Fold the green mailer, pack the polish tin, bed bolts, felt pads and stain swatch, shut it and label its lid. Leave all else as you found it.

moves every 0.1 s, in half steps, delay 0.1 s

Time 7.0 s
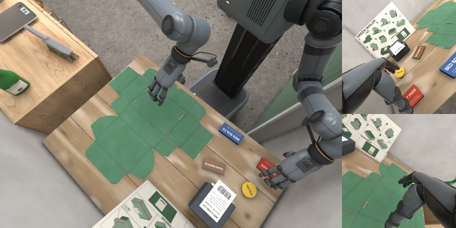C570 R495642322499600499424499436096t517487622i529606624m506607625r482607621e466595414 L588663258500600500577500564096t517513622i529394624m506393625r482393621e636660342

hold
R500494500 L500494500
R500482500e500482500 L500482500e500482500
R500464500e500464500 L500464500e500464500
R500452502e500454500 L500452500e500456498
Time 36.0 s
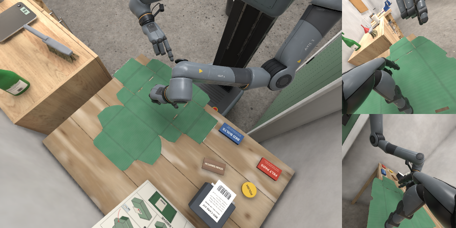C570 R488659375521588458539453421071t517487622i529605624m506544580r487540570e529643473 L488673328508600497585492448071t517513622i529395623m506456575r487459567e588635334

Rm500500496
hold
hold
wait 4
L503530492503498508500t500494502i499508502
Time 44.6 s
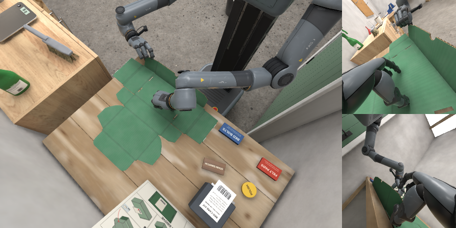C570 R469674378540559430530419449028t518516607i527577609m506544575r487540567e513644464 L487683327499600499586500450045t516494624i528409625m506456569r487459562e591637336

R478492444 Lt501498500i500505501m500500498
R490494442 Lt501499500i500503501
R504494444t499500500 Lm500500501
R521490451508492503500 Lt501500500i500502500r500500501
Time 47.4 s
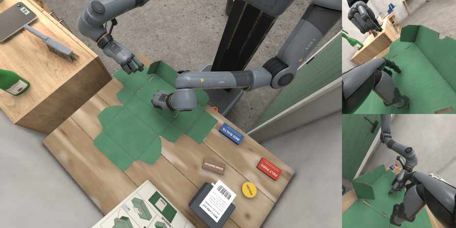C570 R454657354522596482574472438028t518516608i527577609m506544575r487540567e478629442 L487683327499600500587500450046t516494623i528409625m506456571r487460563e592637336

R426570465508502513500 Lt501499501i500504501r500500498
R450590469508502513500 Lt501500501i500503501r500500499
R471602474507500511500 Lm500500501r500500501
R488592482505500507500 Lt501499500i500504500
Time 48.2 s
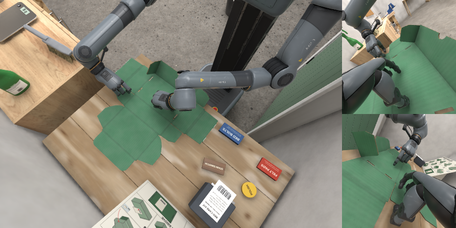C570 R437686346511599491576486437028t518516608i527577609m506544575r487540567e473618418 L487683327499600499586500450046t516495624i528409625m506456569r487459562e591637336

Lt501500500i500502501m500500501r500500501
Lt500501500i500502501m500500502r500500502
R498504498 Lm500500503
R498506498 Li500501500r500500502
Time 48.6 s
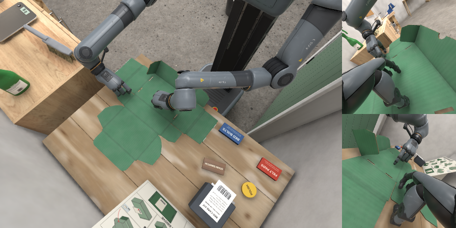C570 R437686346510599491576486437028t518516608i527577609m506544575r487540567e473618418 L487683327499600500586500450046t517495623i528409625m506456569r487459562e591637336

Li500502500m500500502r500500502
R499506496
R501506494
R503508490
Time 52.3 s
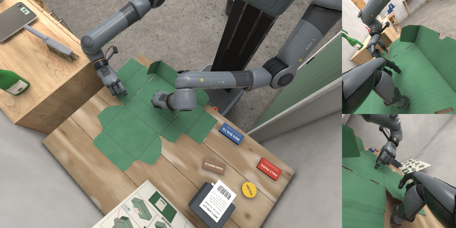C570 R439683341524589462548455425028t518516608i527577609m506544575r487540567e479627427 L487683327499600500587500450045t516495624i528409625m506456571r487459563e591637336

R546450464504470503500 Lt501499500i500503500m500500499r500500499
R554460459504466503500 Lm500500499r500500499
R561480452504470503500 Lt501500500i500502500
R561502452502476500500 L509532495i500501500
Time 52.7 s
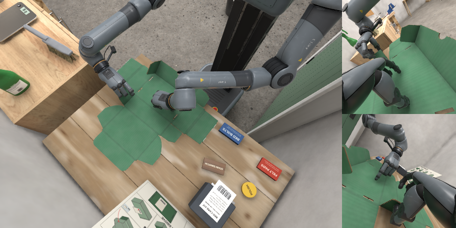C570 R448674335529590468562457435028t518516608i527577609m506544575r487540567e478625423 L487683327499600500586500450046t516495624i528410625m506456571r487459563e591637336

R553528453500484498500 Lm500500501r500500501
R544548460t499500500 Lt500501500i500501501
R528552472 Lm500500502r500500502
R512544484
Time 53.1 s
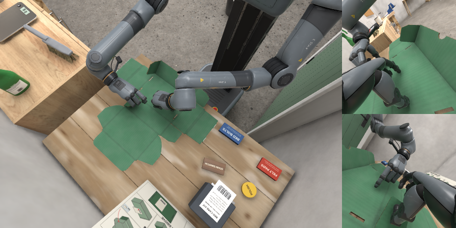C570 R461678326533590473570457443028t518516608i527577609m506544575r487540567e481623414 L487684327500600499586500450046t517495623i528409624m506456571r487459564e591637336

R501528492 Lt500502500
R499506496
R498468498 Lt501500500i500503500
R498428498 Lm500500499r500500499
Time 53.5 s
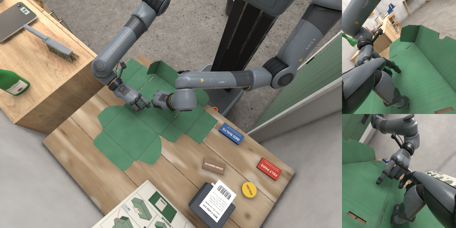C570 R463682324532591473570458442028t517516608i527577609m506544575r487540567e482622410 L487683327499600500587501450046t516495623i528409625m506456573r487459565e591637336

R498408498
R493410503502500500500t501500500 Lt500500501i500502501
R472438528504500503500e479498535 Lt500501501
R449468557505500505500
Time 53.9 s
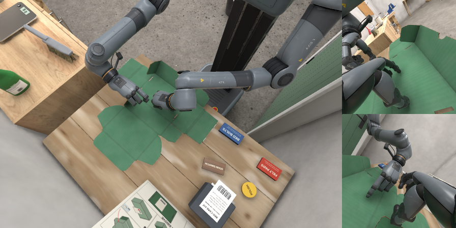C570 R462665324532591473570458442028t517516608i527577609m506544575r487540567e481626417 L487684327499600500586500450046t517495623i528409625m506456572r487459564e591637336

R439488572507500507500 Lt500501500m500500501
R439490574509498507500 Lt500497500i499506500m500500499
R443494575509498507500 Lt501496500i500507500m500500497r500500497
R447498575509500509500
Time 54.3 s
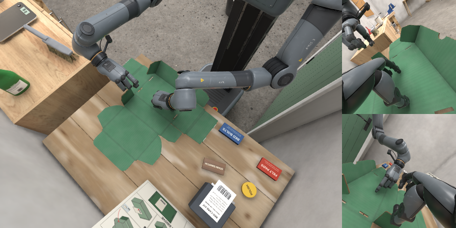C570 R450659341526594478573466440028t518516608i527577609m506544575r487540567e475624430 L487683327499600500587501450046t516495624i528409625m506456572r487459564e591637336

R452512580511500510500 Lt501497500i500506500m500500497
R458520581511500510500 Lt501498501i500504501m500500498r500499498
R464526584509500509500 Lt501499501i500503501m500500499r500499499
R466530582509500509500 Lt501500501m500500501r500500501
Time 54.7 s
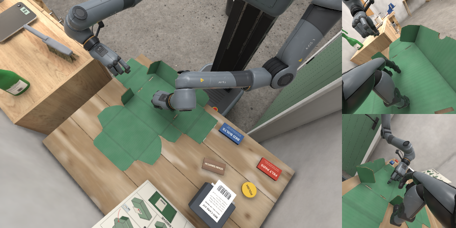C570 R441660357519597484574475438028t518516608i527577609m506544575r487540567e473624438 L487684327499600500587500450046t516495623i528409625m506456568r487459561e591637336

R473544573509500509500 Lt500501500i500502500m500500502
R483562564509498507500 Lt501499500i500504500r500501502
R492580545507498505500 Lt501498500i500505500
R498588526503500505500 Lt501499500i500504501r500500499
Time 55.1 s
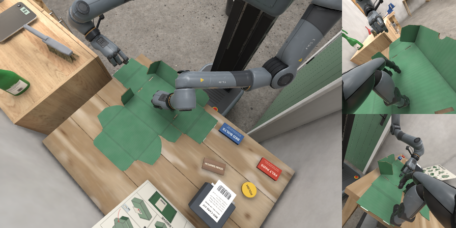C570 R436670375513599489576483437028t518516608i527577609m506544575r487540567e475626449 L487683327499600499587500450046t516495624i528409625m506456570r487459562e591637336

R503576510 Li500503501r500499500
R502556500 Lt501500500i500502500
R499530494502500500500 Lt500501500i500502500m500500501r500500502
Lt501499500i500503500
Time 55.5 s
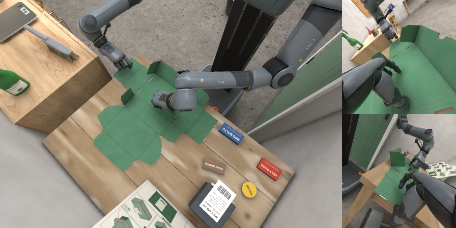C570 R436685379511599490576486437028t518516608i527577609m506544575r487540567e477628449 L487683327499600500586500450046t517495624i528409625m506456570r487459562e591637336

R499504496 Lt501500500
R498502498
Lt500501501i500502501m500500501
hold
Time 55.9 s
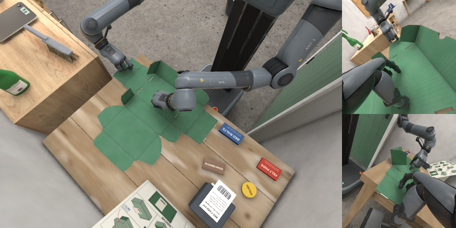C570 R436686379510599491576486437028t518516608i527577609m506544575r487540567e477628449 L487684327499600500586500450046t517495623i528409625m506456571r487459563e591637336

Lt500501500m500500502r500500501
Lt500502500i500501500
R496502497 Lt501500500i500503500
Lm500500499r500500499
hold
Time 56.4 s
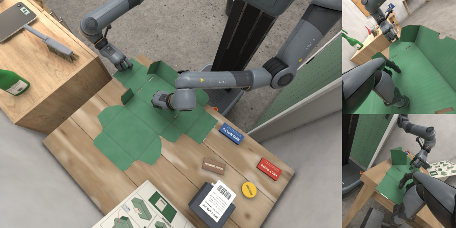C570 R436686379510599491576486437028t518516608i527577609m506544575r487540567e477628449 L487683327499600499586500450046t517495624i528409625m506456573r487459564e591637336

Li500502500
R501504496 Lt500501500
R503508494 Li500501501r500500501
R505510493 Li500501501m500500501
R505508491
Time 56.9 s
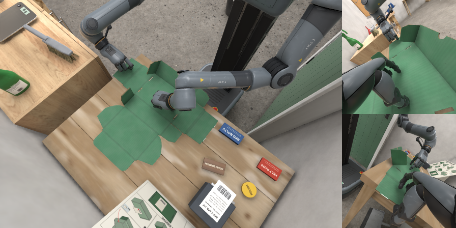C570 R437687378510599491576486437028t518516608i527577609m506544575r487540567e478629449 L487683327499600500586500450046t517495624i528409625m506456572r487459564e591637336

R505506491 Lt500502500r500500501
R505504491 Lt500501500i500502500
R505504491 Lt501500500i500503500
R505502491 Lm500500499r500500499
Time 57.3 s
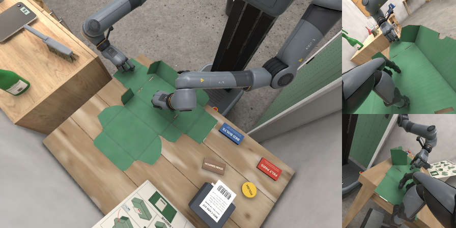C570 R438687377510599491576486437029t518515608i527577609m506544575r487540567e478629449 L487683327499600500586500450046t516495623i528409625m506456572r487459565e591637336

R496502497
Rt500502499 Li500502501
hold
hold
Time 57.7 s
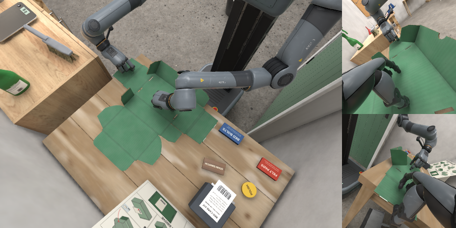C570 R438687377510599491576486437028t518516608i527577609m506544575r487540567e478629449 L487684327499600500586500450046t517495623i528409625m506456572r487459564e591637336

hold
R499504496t499501500
Li500503500
R503504492 Lt501499500i500504500m500500499r500500499
R505504491
R506500489500500498500 Li500503501m500500498
R505496491 Lt500499501m500500499
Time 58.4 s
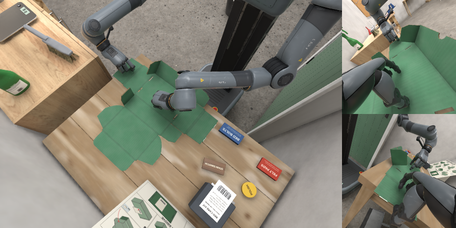C570 R438687377510599491576487437029t517515608i527577609m506544575r487540567e478629449 L487684327499600500586501450046t517495623i528409625m506456571r487459563e591637336

R505490491 Lt500500501i500502501m500500501
R505484491t500503498 Li500501500r500500501
R508474489t500504498 Lt500499500i500502500
R510468485t500504497 Lt501498500i500503500
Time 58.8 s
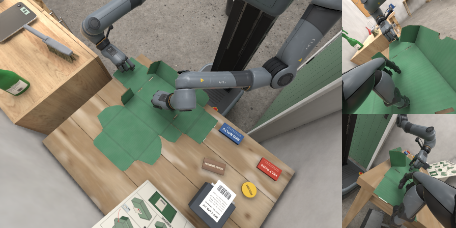C570 R439685377511599491576486436030t517514609i527577609m506544575r487540567e478629450 L487683327499600500586501450046t516496624i527410625m506456571r487459563e592637336

R515468482 Li500502500m500500499r500500499
R517474480t500504498 Lt501499500r500500499
R519478479 Li500501500m500499500
R522480477 Lt500500501m500500501r500500501
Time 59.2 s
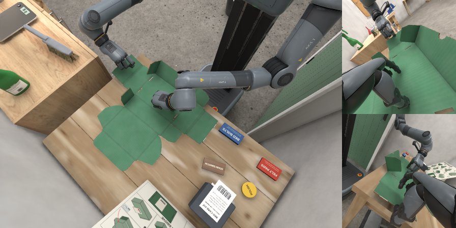C570 R440677375510599491576487436028t517516607i527577609m506544575r487540567e478629451 L487684327499600500586500450046t516495623i528409625m506456571r487459563e591637336

R523486477
R517488482499500496500 Lt500501501i500501501m500500502r500500502
R492488501490500484500t499502499
R465498519479508475500
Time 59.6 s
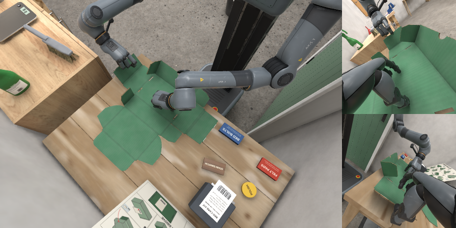C570 R444672372512599490576484437026t517518607i527577609m506544575r487540567e479629451 L487683327500600499587500450046t516495624i528409625m506456572r487459564e591637336

R444544526471542474500t500498501 Li500501500
R444586522473568476500 Lt501500499i500504500
R470572512480550483500 L507534497t500497500i499507501m500500498r500500498
R497536495487518492500 Lt501495500i500508501m500500497r500500497
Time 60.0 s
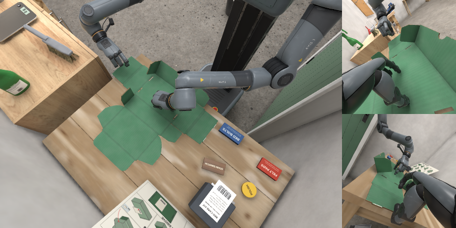C570 R435682377522591465548459422027t517517607i527577609m506544575r487540567e484633453 L487683327500600499587500450046t516495624i528409625m506456573r487459565e591637336

R512514484 L509532495t501496501i500505501
R517500480 Lt501498500i500504500m500500497r500500497
R521472479 Li500503500
R524446475 Lm500500499r500500499
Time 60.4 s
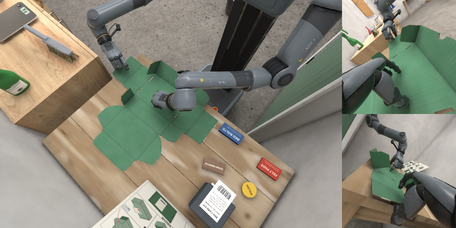C570 R437683374523589461545455423027t517516607i527577609m506544575r487540567e486635453 L487683327499600500587500450046t516495624i528410625m506456570r487459562e591637336

R524434471 L509532495t501499500m500500501r500500501
R527434469500500498500t500499500 Li500502500r500500502
R531438468 Lt501500500m500500502r500500502
R535444465500498498500 Li500501501m500500502r500500502
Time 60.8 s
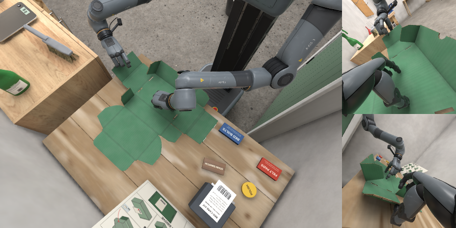C570 R443670369522589461544455423028t517516608i527577609m506544575r487540567e489636457 L487684327499600500586500450046t516495623i528409625m506456569r487459561e591637336

R542450462500496498500 Lt500501501i500501501m500500502r500500502
R546456458500492500500 Lm500500502
R551464457500482500500t501501500 Lr500500502
R555474455500474498500t501501500 Lt500501500
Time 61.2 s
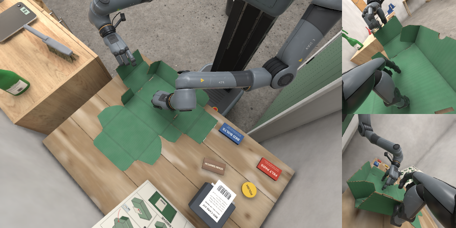C570 R452658362523589462547455424028t517515608i527577609m506544575r487540567e490637457 L487683327499600500586500450046t516495624i528409625m506456572r487459564e591637336

R559484454500466498500 Li500502500
R561492452500464498500 Lr500500499
R559502452500472498500
R557510452500480500500 Li500501500
